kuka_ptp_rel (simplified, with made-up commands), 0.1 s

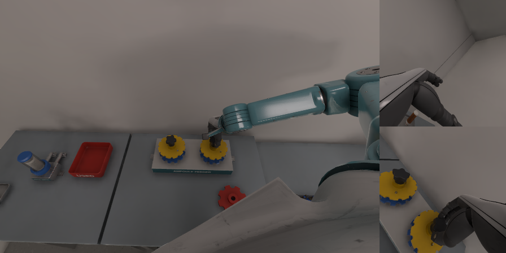R joints 60 65 -95 120 28 -66 92, 383 -300 993, -12 4 -99, 94 -30 -12, 33, tips 15 21 124, 22 69 125, 4 70 125. L joints -34 16 11 113 44 28 56, 364 375 1142, 92 -36 13, -31 -90 -29, 96, tips 15 12 123, 21 -106 124, 4 -106 125. Torso joints 496. Base. Head -28 51. Camera 89 -36 1547, 56 -30 -78, -47 -88 0

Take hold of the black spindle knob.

R: PTP_REL {A1 -1.55, A2 -3.20, A3 2.84, A4 -1.73, A5 2.75, A6 -8.00, A7 10.16}
R: GRIP(18.2)
